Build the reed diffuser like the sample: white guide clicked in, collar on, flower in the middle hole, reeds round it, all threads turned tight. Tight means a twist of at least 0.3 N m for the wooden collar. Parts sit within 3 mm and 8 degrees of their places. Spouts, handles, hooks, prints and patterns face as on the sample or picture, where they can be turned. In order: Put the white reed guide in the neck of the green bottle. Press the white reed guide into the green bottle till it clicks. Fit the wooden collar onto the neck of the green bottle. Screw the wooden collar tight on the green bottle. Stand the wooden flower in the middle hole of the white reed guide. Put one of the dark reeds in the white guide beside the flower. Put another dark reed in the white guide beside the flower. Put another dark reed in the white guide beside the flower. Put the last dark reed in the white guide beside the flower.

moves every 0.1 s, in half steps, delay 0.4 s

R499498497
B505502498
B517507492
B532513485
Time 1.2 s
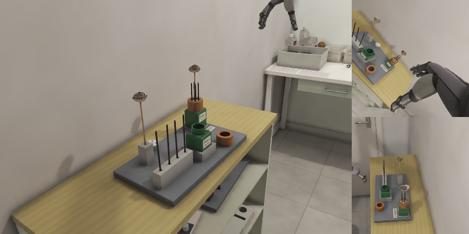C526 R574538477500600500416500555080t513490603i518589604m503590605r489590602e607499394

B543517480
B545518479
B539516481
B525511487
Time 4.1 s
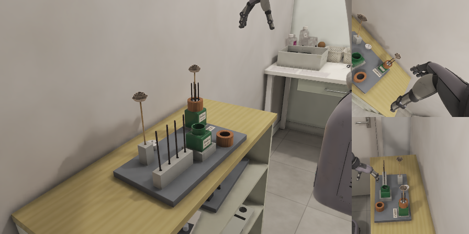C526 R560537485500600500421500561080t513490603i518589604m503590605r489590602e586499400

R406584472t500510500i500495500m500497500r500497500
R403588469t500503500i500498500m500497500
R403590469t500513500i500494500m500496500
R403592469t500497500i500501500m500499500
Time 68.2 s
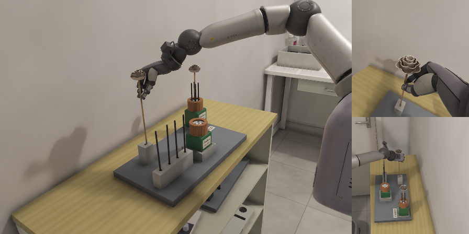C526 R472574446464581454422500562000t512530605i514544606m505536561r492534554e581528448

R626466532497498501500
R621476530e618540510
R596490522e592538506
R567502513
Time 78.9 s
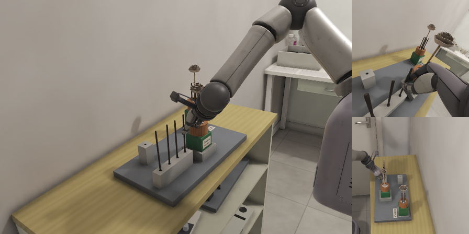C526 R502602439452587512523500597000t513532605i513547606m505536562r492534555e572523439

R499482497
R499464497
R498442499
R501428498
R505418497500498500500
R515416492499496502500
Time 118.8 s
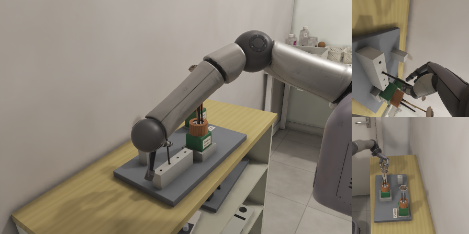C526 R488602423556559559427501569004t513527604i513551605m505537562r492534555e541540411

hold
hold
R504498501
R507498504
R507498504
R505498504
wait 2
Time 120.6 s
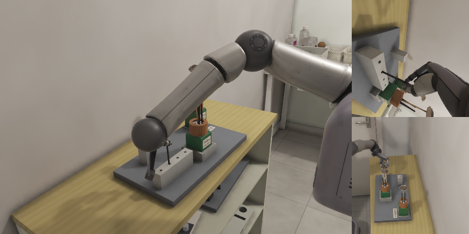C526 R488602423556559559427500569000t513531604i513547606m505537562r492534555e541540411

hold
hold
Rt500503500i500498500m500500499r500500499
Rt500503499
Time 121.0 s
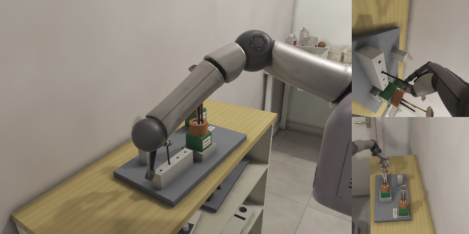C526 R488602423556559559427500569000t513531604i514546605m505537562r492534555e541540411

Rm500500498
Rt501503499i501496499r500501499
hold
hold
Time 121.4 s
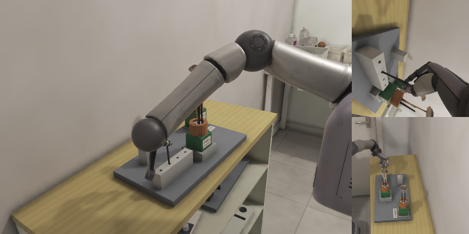C526 R488602423556559559427500569000t513531604i514546605m505537561r492534554e541540411

Ri500497499
hold
hold
Rt500502500i500499500
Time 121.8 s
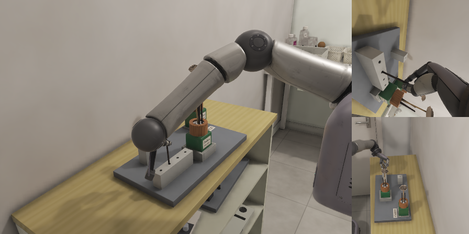C526 R488602423556559559427500569000t513532604i514545606m505537559r492535553e541540411

Rt500501500i501500500
Rt500498500i500501500
Rt500497500i500503500
Rt500496500i499504500
Ri499505500
Rt500499500m500500502r500500501
Rr500499502
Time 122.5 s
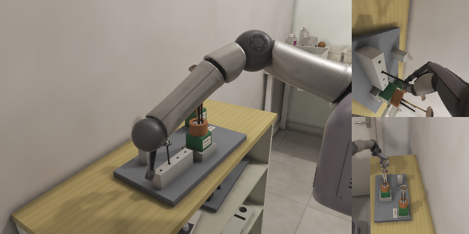C526 R488602423556559559427500569000t513531604i514546606m505537559r492535553e541540411

hold
Rm500500501
R499498496m500500501r500500501
R495498490
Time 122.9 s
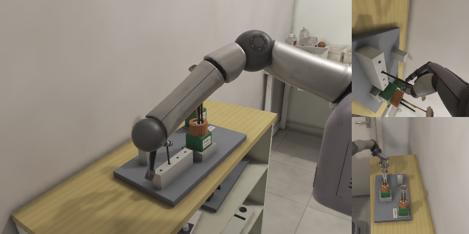C526 R488602423556559559427500569003t513528604i513550606m505537560r492535553e541540411

R492498487
hold
hold
hold
hold
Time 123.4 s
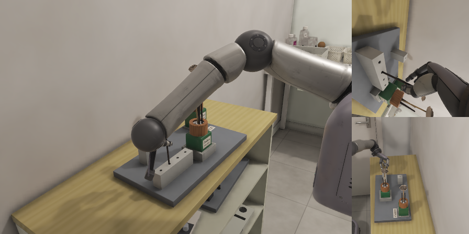C526 R488602423556559559427500569004t513528604i513551606m505537562r492534555e541540410

hold
hold
hold
R504500501
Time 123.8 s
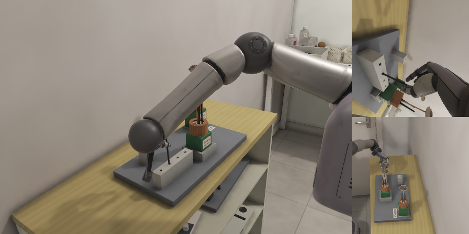C526 R487602422556559559427501569004t513528604i513551606m505537562r492534555e540540410

R506500502
hold
R504498501
hold
R502498501
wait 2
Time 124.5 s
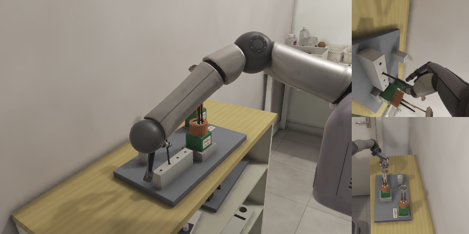C526 R488602422556559559427501569004t513528604i513551606m505537562r492534555e540540410

Rt500505500i501493500
hold
Ri501492499
Rt500505500i501494499
Rt500501500
Rt500501499r500500499
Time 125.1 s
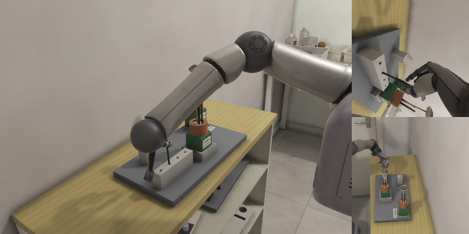C526 R488602422556559559427500569003t513529604i513551606m505537562r492534555e541540411

Rm500500499
hold
Rt500503499
hold
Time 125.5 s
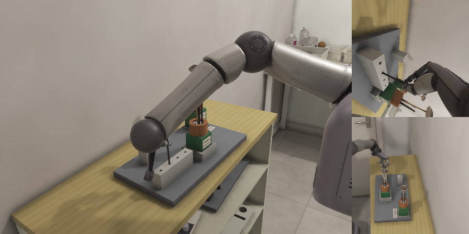C526 R488602422556559559427500569000t513531605i514544606m505537562r492534555e541540411

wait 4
Rt500502500i500499500
Rt501500500i500501500
Rt500498500i500502500
Rt500497499i500503500
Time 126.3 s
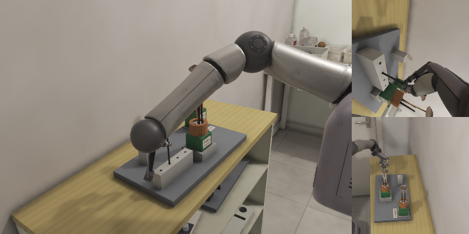C526 R488602422556559559427500569000t513529605i514543605m505537561r492534554e541540411

Rt500496500i500504501
Ri499507500
Rt499500500m500500501r500500501
Rt500502500
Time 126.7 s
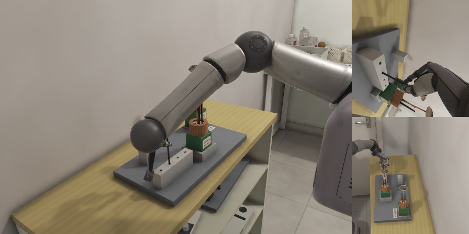C526 R488602422556559559427500569000t513528605i514545606m505537561r492534554e541540411

hold
hold
R501500496
R502500494
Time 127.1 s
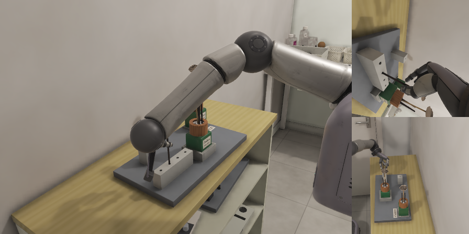C526 R488602422556559559427500569005t513526605i514550606m505537561r492534555e541540411

R502500492
hold
R501498496
hold
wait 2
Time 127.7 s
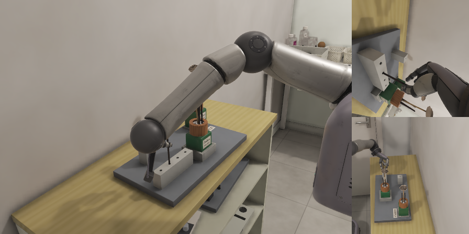C526 R488602422556559559427500569004t513527605i513552606m505537562r492534555e541540410

hold
hold
R503498503
R506498506
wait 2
R504500499
R503500499
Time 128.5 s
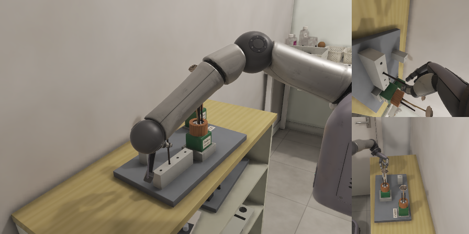C526 R488602421556559559427501569004t513527605i513552606m505537562r492534555e540540410

hold
hold
Rt500506500i500495500
hold
Rt500506500i501494500
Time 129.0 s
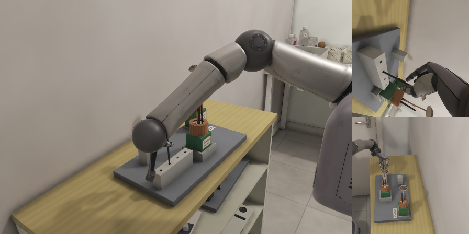C526 R489602422556559559427500569004t513527605i513552606m505537562r492534555e541539411

Rt500506500i501494500
Rt500502499i500498499
Rr500500499
Rm500500499
hold
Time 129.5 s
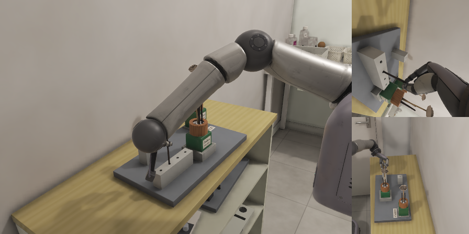C526 R489602422556559559427500569000t513532605i514548606m505537562r492534555e541539411

hold
hold
R501482498
R501464498
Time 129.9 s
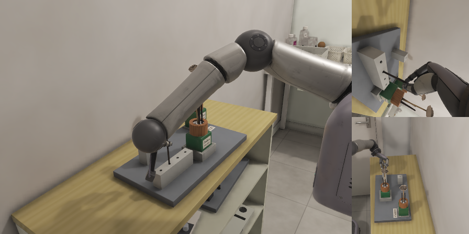C526 R489602422556559559427500569000t513532605i513547605m505537561r492534554e541539411

R501442498
R501428498
R502420501500502500500
R505420510502506501500
R513430533503516497500
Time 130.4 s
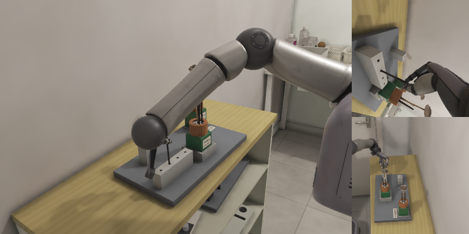C526 R489599422556559559427501569000t513532605i513547605m505537561r492534554e541538411

R522442557506528495500
R529452581508538494500
R532456592510544495500
R534460599511546493500e503506516
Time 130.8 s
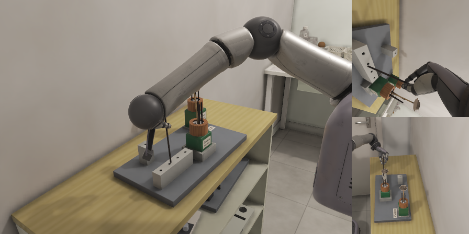C526 R489587423557559558428500570000t513532604i513547605m505537561r492534554e544533411

R536458599511546493500e500508513
R535460595511544493500e498514514
R534462586508540494500e497516516
R534476565508530496500e502506513
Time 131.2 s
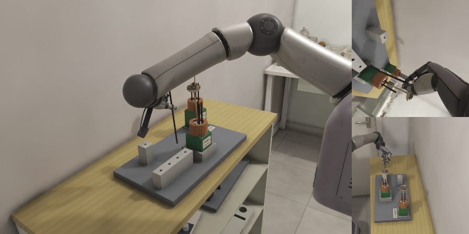C526 R494579437571554545447499585000t513533604i513547605m505537561r492534554e546532415

R533490542e508492507
R525498520503508499500e510488503
R515500507
hold
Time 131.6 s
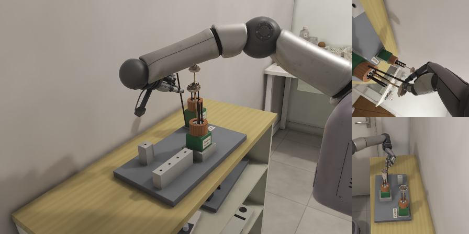C526 R500573451581550530467496594000t513533604i513547605m505537561r492534554e546534417

hold
hold
hold
hold
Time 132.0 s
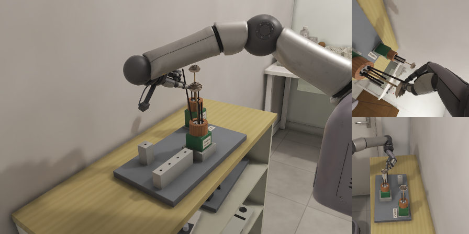C526 R503573454583549528470495595000t512533604i513547605m505537561r492534554e547533417

hold
hold
R504502499501500498500
R507508498499500496500
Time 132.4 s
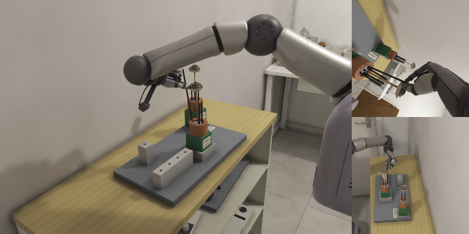C526 R503573454583549528470495595000t512533604i513547605m505537561r492534554e547532417

R509512499
R507514498499500496500
R504516499501500498500
R503514499
R503510499
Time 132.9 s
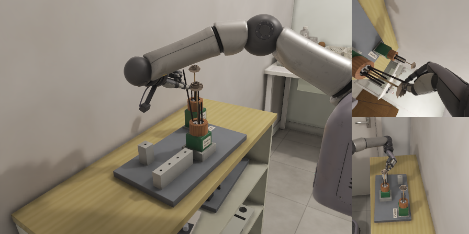C526 R504574454583548528470496595000t512533604i513547605m505537561r492534554e547533418

hold
hold
hold
hold
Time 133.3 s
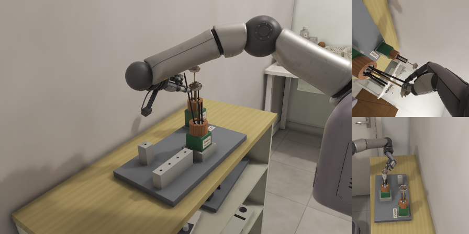C526 R504576454584547528470496595000t512533604i513547605m505537561r492534554e547533418

R506506500499500504500
R510512501495500509500e510484503
R514522502494500511500e510482501
R514530502497500510500e508486501
R512540502498500508500
R509546499
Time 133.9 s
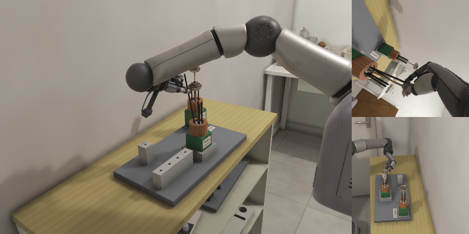C526 R504577454583548528470496595000t512533604i513547605m505537561r492534554e547533419

R509552499499500504500
R509556499501500504500
R509560499500500506500
R509562499499500508500
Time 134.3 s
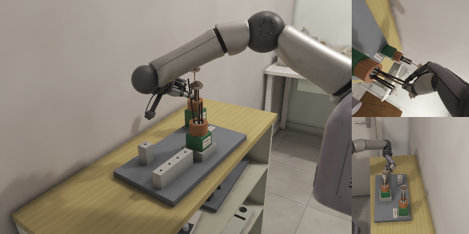C526 R506582455581552527470497595000t512533604i513547605m505537561r492534554e548531419

R509558499499500510500
R507550498
R505534497500500506500
hold
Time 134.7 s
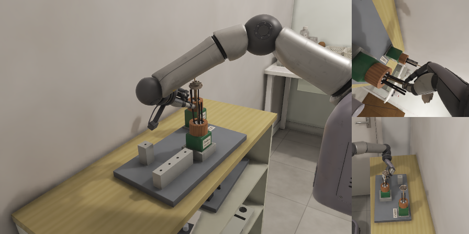C526 R507590455580554527471496595000t512533604i513547605m505537561r492534554e547533420

hold
hold
hold
hold
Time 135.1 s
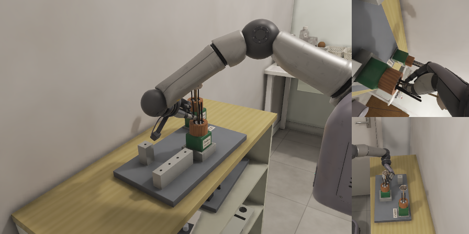C526 R508599455577558526471495596000t512533604i513547605m505537561r492534554e547536422

Rt500501500i500499500
Rt500499500i500501500
Rt500498500i500502500
Rt500496500i500504500
hold
Rt500497500i499502500m500500501
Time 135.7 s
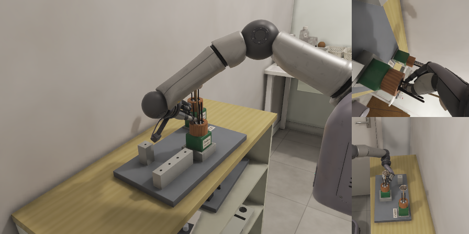C526 R508600455577558527471495596000t512532605i513547605m505537561r492534554e547536422

Rr500500501
hold
hold
R489490496t501492500i500508500
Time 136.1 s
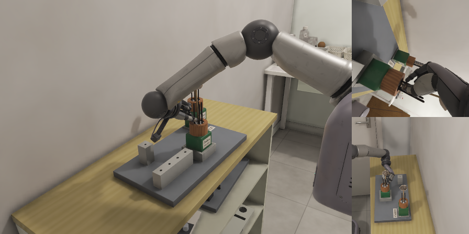C526 R508600455577558527471495596002t512529605i513551606m505537561r492534554e547536422

R477482493499500502500t501484500i500516500
R470470497498500508500t500477500i499523500
R472462504495500517500i500517500
R474450515491500529500
R478440524485500539500
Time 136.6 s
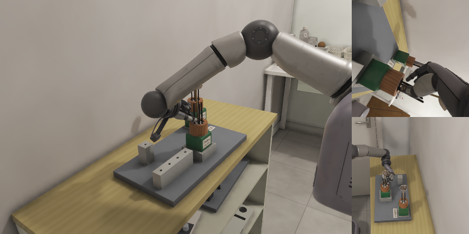C526 R508599455577558527471495596008t513525605i513554606m505537562r492534555e547536422

R480434529484498545500
R482430530483498547500
R487426529485498548500
R493420529485500548500
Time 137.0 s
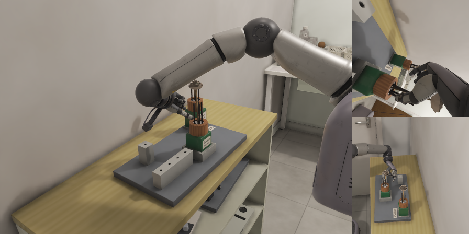C526 R502594456571567524471495596038t512505605i513574606m505537562r492534555e547535422

R507408530483500547500
R518400529482498549500
R534406517482498549500
R546422502483498547500e617452529
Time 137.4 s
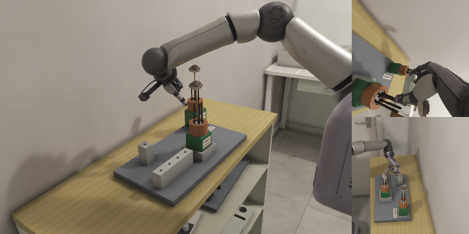C526 R499583461551584518472497596039t512504605i513574606m505537562r492534555e556527427

R554448481484500545500
R556470467485500541500
R547486464489500534500
R536494472492498525500
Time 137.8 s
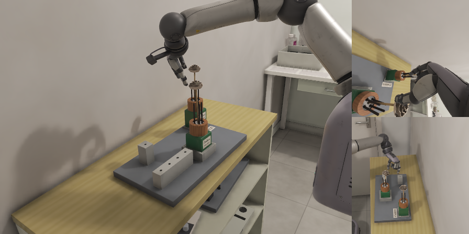C526 R501569465527596509472499596039t512504605i513574606m505537562r492534555e570519433

R521498481495500515500
hold
hold
R499500496
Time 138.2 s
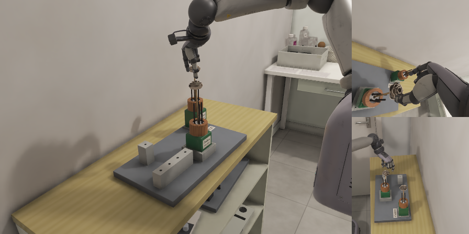C526 R509564461505600502471500596039t512504605i513574606m505537562r492534555e588514437

hold
hold
Ri500501500m500500501
Rt500497500i501505500m499500510r500499504
Rt500492500i503510500m498508527r499501521
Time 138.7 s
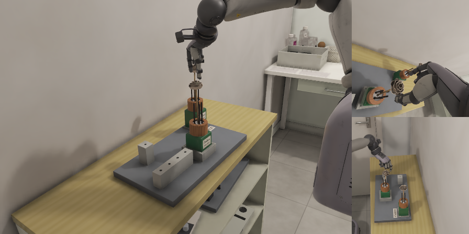C526 R511564459500600500471500596039t512504605i513574606m505537562r492534555e594513438

Rt500488499i504511499m498532539r498523542
Rt500489498i504509498m499550532r498546543
Rm500539518r499554525
Rt500497499i501503499m500524502r500534507
Rm500511499r500518498
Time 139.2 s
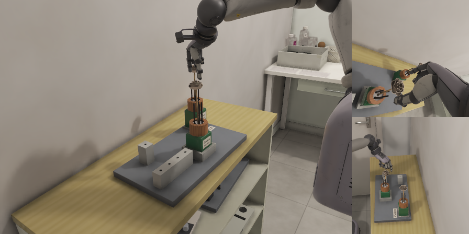C526 R511564459500600500471500596049t512499605i515582606m504539580r491532568e594513438

Rm500507499r500507499
R501502498t500511501i500490501m500493500r500496499
R501508498m500487500r500489500
R501516498t500509501i500492501
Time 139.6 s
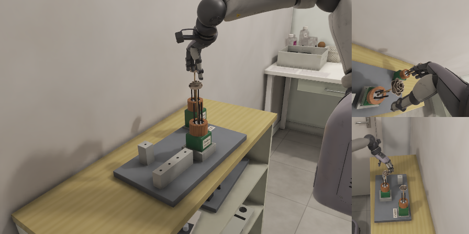C526 R511564459500600500471500596080t512490603i518589604m503584605r490584603e593513438

R499524497t500506500i500494500m500495500r500496500
R499526497500498500500t500509501i500495501r500497500
R499528497t500502500i500499500m500499500r500500499
R499526497i500499500r500498500
